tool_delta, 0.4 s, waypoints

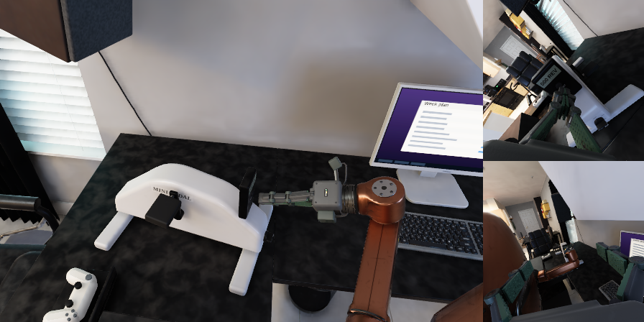R 652 270 270, -89 10 44, 44 -2 90, 138. L 84 585 527, -89 35 28, 44 82 38, 0. Camera 799, 3 66 75, 100 -4 0

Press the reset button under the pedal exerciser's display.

R500500500500500500500 L504494518500500499501
